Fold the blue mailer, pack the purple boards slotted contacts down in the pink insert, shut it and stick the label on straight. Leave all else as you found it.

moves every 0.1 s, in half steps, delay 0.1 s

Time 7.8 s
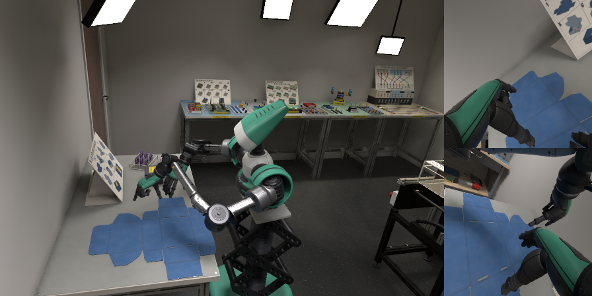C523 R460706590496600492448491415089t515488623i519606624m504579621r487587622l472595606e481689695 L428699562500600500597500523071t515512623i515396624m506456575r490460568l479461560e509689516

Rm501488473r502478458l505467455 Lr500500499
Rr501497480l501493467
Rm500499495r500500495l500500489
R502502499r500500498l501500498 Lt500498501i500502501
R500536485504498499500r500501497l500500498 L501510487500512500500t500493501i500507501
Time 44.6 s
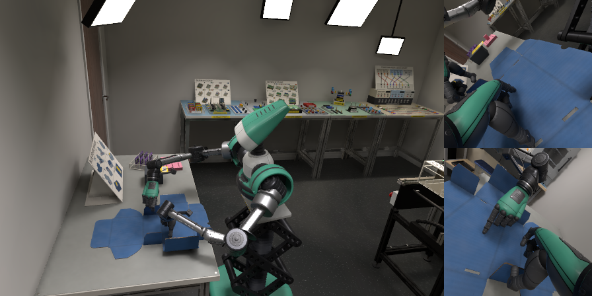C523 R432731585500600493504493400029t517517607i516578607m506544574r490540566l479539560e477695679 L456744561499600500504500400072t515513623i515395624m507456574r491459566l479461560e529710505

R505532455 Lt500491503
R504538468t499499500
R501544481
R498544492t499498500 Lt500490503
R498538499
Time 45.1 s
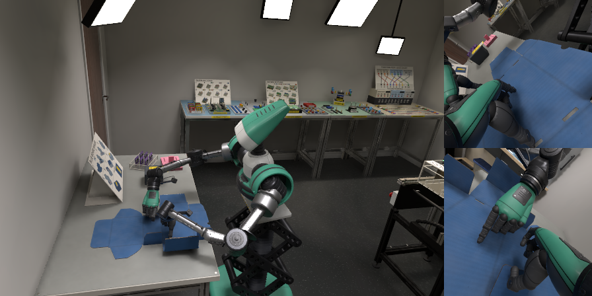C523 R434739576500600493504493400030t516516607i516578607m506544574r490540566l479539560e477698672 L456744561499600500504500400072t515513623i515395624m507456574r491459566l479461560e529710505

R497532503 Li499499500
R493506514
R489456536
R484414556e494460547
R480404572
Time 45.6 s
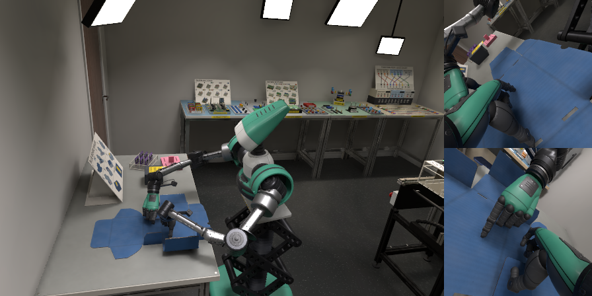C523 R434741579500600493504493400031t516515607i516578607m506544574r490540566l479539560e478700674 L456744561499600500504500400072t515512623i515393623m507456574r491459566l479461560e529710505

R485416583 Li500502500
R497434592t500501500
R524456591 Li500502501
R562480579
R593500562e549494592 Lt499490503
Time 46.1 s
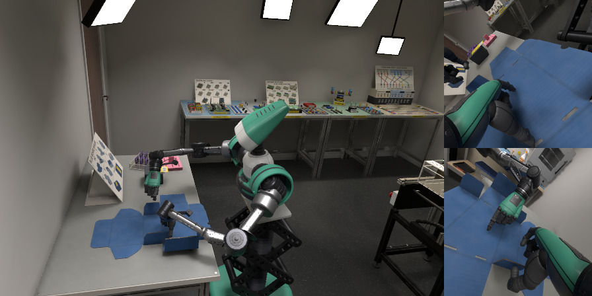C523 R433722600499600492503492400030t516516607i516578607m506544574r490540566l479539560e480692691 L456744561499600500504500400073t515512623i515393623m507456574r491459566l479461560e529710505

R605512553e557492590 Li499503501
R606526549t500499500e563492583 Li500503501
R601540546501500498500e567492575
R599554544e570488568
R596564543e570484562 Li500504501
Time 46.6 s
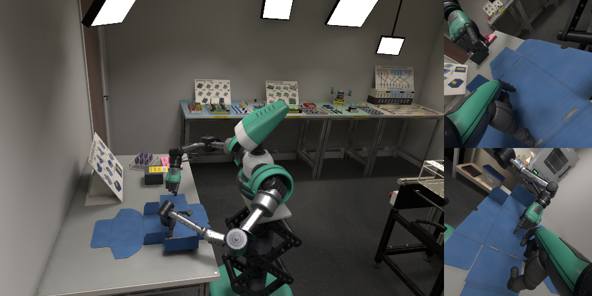C523 R459725614499600493503493400030t516515607i516578607m506544574r490540566l479539560e495691714 L456744561499600500504500400072t515512623i515393623m507456574r491459566l479461560e529710505

R583574538
R559584528
R533584516 Lt500490503
R514570505
R500546500 Li501505502
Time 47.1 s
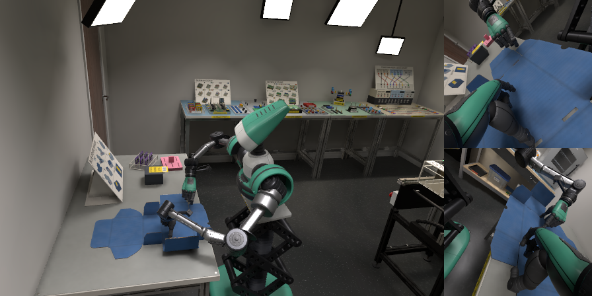C523 R477744622500600493503493400031t516515607i516578607m506544574r490540566l479539560e509688725 L456744561499600500504500400073t515513623i515393623m507456574r491459566l479461560e529710505

R498522499
hold
hold
R496514499 Li501506502
Rt501499501
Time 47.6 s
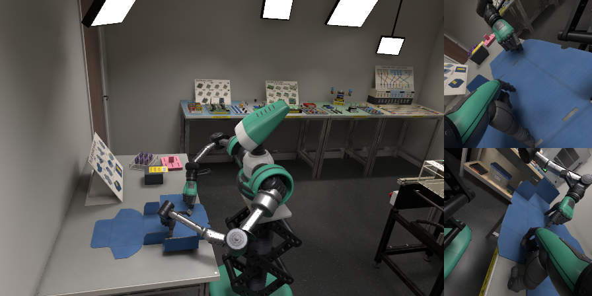C523 R478748622499600494503494400029t515516607i516578607m506544574r490540566l479539560e509690724 L456744561499600500504500400072t515513623i515394623m507456574r491459566l479461560e529710505

Li501507502
Rt501498501
Rt501498501 Li501508502
Li501509503
Lt501489503i501511503
Li501512504
Rt501497501 Li501513504
Ri499500500 Li501514504
Lt500488503i501513503
R499510496
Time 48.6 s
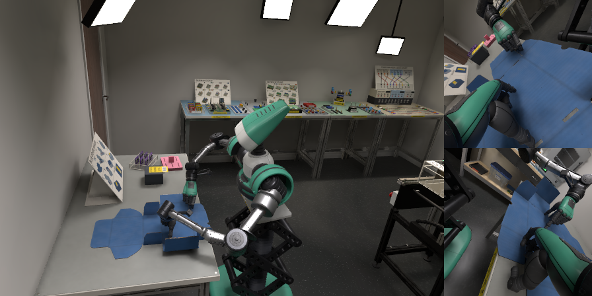C523 R478748622499600494503494400030t516516607i516578607m506544574r490540566l479539560e509690724 L456744561499600501504501400072t515513623i515396624m507456574r491459566l479461560e529710505

R501504489
R502502483i500500501 Lt501487503
R503502481t502499500i500500501 Li501513503
R504504482i500500499 Lt501486504
R501504487i500500499 Lt500486504
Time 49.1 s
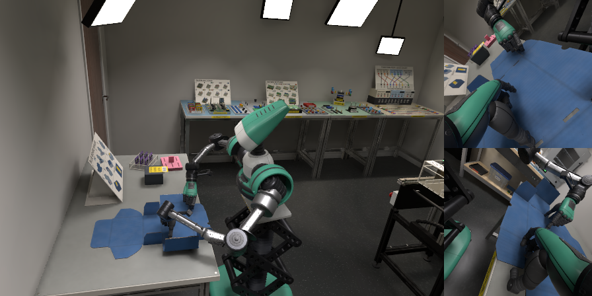C523 R479748620500600493503493400032t516514608i516579608m506544574r490540566l479539560e508691723 L456744561499600501504501400073t515514622i516396624m507456574r491459566l479461560e529710505

R500502492t501501500 Lt500485504
R498498494
R498492494
R498486494t500502499
R498480492 Li500513503
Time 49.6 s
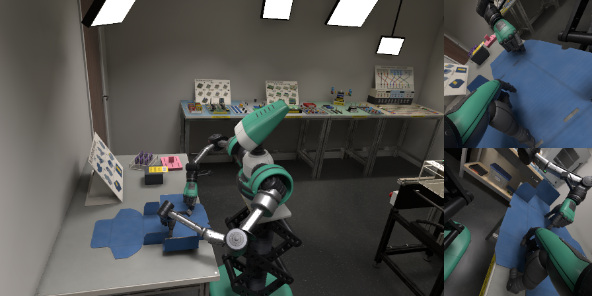C523 R479747619500600493503493400033t517513608i516578607m506544574r490540566l479539560e507692723 L456743561499600501504501400072t516513623i516396624m507456574r491459566l479461560e529710505

R499478490t500503498 Lt500485504
R500472485
R501468481t500504498 Lt499484504
R502464477
R504464470
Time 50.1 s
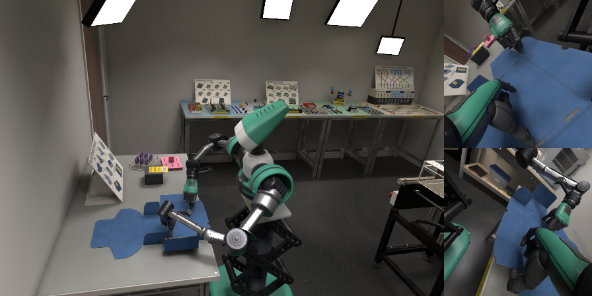C523 R479740617500600493503493400033t516513608i516578607m506544574r490540566l479539560e506691722 L456743561499600501504501400072t515513623i515396624m507456574r491459566l479461560e529710505

R505466464t499504498
R505470457t500504498
R506478453e465510468 Lt500484503
R507484447
R508492444t499502499
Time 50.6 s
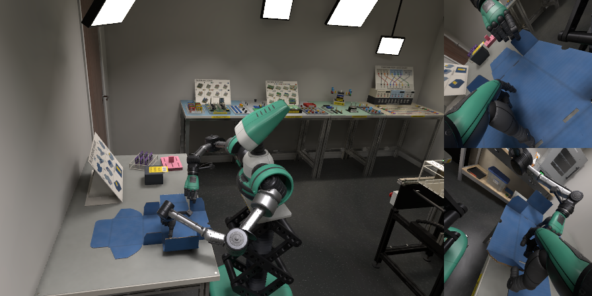C523 R481732610499600493503493400029t516517606i516578607m506544574r490540566l479539560e500692717 L456743561499600501504501400072t515513623i515396624m507456574r491459566l479461560e529710505

R508500444t499500500
R508502444t499499500
R508506446t500498500 Lt500484504
R507514447t500498500
R505522449
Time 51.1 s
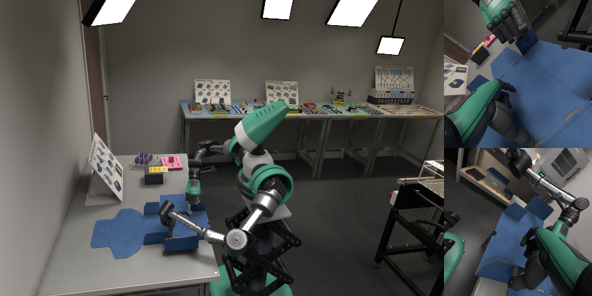C523 R484732596500600493503493400028t515518606i516578607m506544574r490540566l479539560e491698706 L456744561499600501504501400072t515513623i515395624m507456574r491459566l479461560e529710505

R505532457t500498500
R504540470
R501542481
R498540492
R496536499
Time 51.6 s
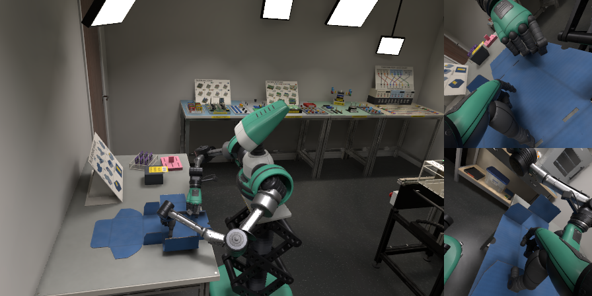C523 R486740587500600493503493400030t516516607i516578607m506544574r490540566l479539560e488704698 L456743561499600501504501400072t515512623i515395624m507456574r491459566l479461560e529710505

R497532503t501499500 Lt500484504
R492498517
R486446541
R482408565t500499500e513438559
R482402579
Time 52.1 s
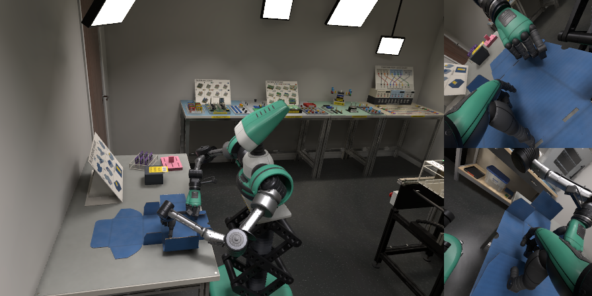C523 R484737592499600493503493400031t516515607i516578607m506544574r490540566l479539560e491699705 L456743561499600501504501400071t515512623i515395624m507456574r491459566l479461560e529710505

R474416590
R463440601501496498500t499500500
R445466606501494498500
R426488602501492498500
R416510597501492498500
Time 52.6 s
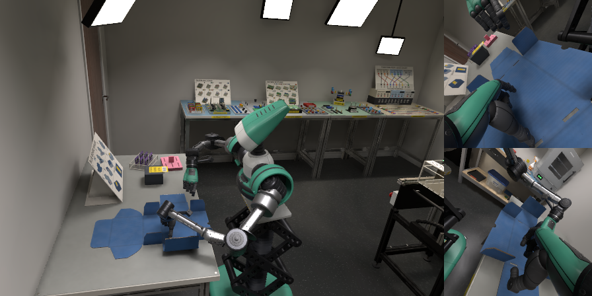C523 R476721617500600493506493400031t516515607i516578607m506544574r490540566l479539560e504686722 L456743561499600501504501400071t515512623i515395624m507456574r491459566l479461560e529710505

R412530591501492498500 Lt500485503
R415548587502494499500
R420564581502494499500 Lt500486503
R432578570 Li500514503
R447594551500498500500
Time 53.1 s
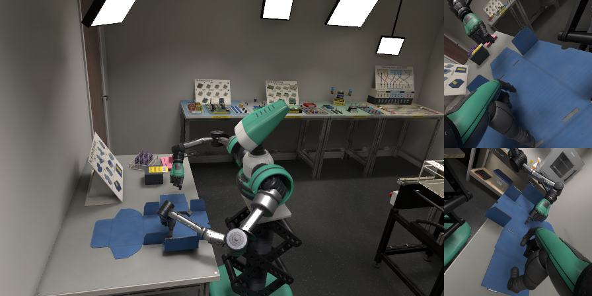C523 R457730637501600493511493401031t515515607i516578607m506544574r490540566l479539560e508686725 L456743561499600501504501400072t515512623i515395624m507456574r491459566l479461560e529710505

R465592532e494514493
R483576513e494514493
R492546502 Lt500485504
R499524498
Rt501500500
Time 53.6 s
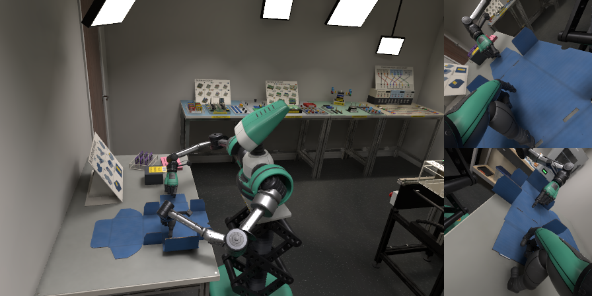C523 R450748645501600492512492401030t515516607i516578607m506544574r490540566l479539560e507690723 L456743561499600501504501400072t515513623i515396624m507456574r491459566l479461560e529710505

hold
R498512499
Lt501485504
Rt501498501
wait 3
Rt501498501 Li501513503
Lt501486503
hold
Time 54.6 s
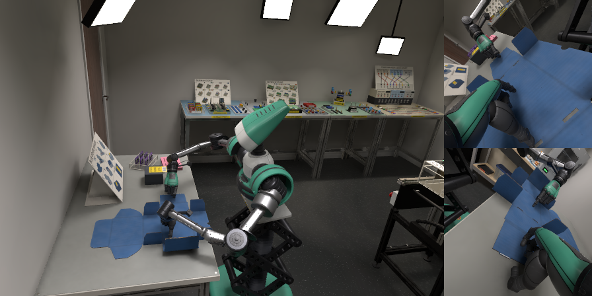C523 R450748645500600493512494401030t516516607i516578607m506544574r490540566l479539560e507690723 L456743561499600501504501400071t515512623i515395624m507456574r491459566l479461560e529710505

hold
Rt501497501
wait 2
Lt501486504
hold
R499510496
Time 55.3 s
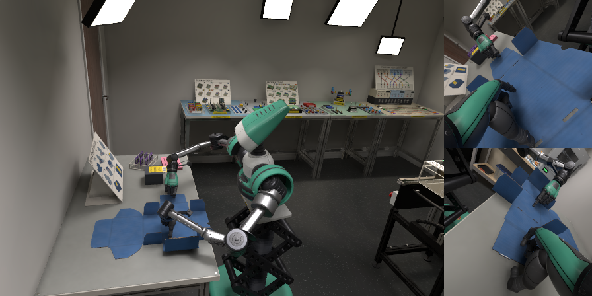C523 R450748645500600493512494401030t516516607i516578607m506544574r490540566l479539560e507690723 L456743561499600501504501400072t515513623i515395624m507456574r491459566l479461560e529710505

R501506487t502497500
R501502481 Li501513503
R502502477t502499500
R503504479t501500500
R502504485
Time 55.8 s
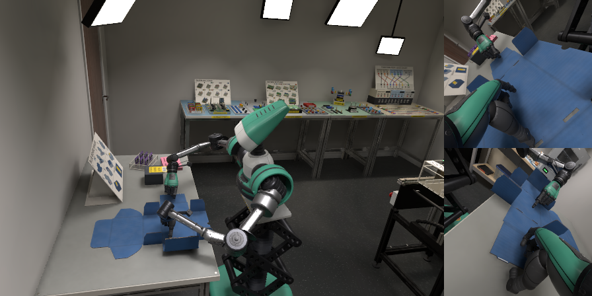C523 R450748642500600493512493401033t517513608i516578607m506544574r490540566l479539560e506691722 L456743561499600501504501400071t515512623i515396624m507456574r491459566l479461560e529710505

R499502490t499501499
R498496494
R499490496t499502499
R498484494
R498478492t499502499
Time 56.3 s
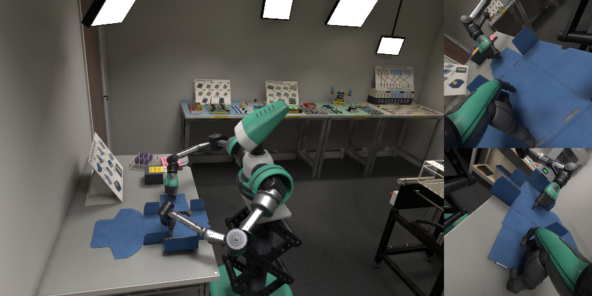C523 R451747641501600493512493401032t517514607i516578607m506544574r490540566l479539560e506691722 L456743561499600501504501400071t515512623i516396624m507456574r491459566l479461560e529710505

R499474488 Lt501487503
R500468485
R503464479t499503499 Lt500487503
R503458470
R505458464t499504498
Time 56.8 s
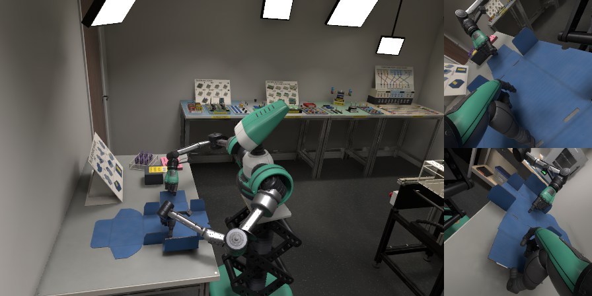C523 R451739639500600493512493401032t517514608i516578607m506544574r490540566l479539560e505689722 L456743561499600501504501400072t515513623i516396624m507456574r491459566l479461560e529710505

R507460455t498504498 Lt500486503
R509466448t498505498
R511474439t498505498 Lt500485504
R512484435t498505498
R511496431
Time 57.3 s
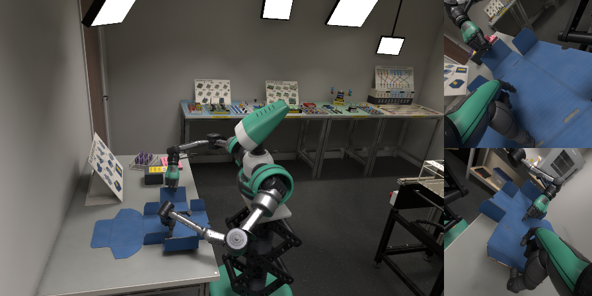C523 R453729631500600493511494401031t516515607i516578607m506544574r490540566l479539560e501689719 L456743561499600501504501400072t515513623i515396624m507456574r491459566l479461560e529710505

R511506431e469510469 Lt501485504
R508514436t498499500
R506522443t499497501
R504526453t499496501
R503524464t499494501
